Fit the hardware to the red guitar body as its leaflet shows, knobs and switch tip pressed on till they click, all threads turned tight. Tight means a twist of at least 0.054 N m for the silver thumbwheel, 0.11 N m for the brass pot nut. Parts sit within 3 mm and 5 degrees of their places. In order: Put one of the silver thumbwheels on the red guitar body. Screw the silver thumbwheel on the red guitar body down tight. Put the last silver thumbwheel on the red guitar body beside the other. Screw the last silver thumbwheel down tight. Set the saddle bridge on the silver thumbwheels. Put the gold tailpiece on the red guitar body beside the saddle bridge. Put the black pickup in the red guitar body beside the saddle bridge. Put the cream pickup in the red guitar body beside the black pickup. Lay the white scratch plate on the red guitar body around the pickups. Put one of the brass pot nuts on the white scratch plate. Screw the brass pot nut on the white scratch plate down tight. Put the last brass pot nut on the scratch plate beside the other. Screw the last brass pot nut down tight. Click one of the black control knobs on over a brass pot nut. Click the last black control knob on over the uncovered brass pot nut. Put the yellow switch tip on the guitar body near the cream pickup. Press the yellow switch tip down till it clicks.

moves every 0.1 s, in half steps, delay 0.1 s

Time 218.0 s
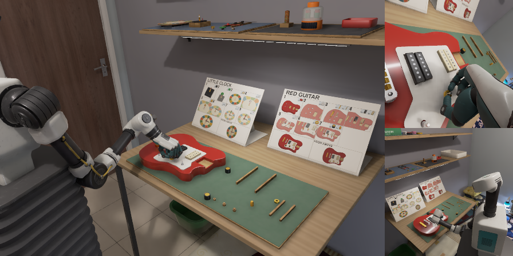C525 R467668536500600501597500474005t518532607i518560608m507545563r490543556l478541551e402643474

R501506496t501498500i500502500
Rt501496501i499504500
Rt501495501
R499504496t500497500
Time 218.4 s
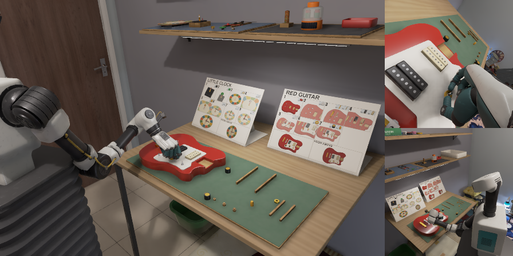C525 R467669536501600501585500448007t518531607i518561608m507545563r490543556l478541551e404640480

Rt500500499i500502500m500499502r500499502l500500501
R499502496500502500500m500499506
R501502496t499501500r500498506l501498505
Rm500500506r500499504l500499503
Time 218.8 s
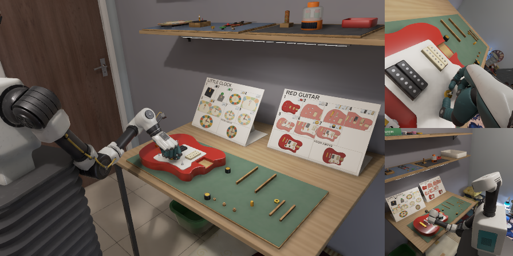C525 R467669535501600500585500447011t518528606i518564608m507544565r490542557l478541552e403640480

R501504496500486500500m500500506
R501504496500442500500r500500502l500500502
R501504496499402502500l500500503
R504502495500384500500r500500502l501500502
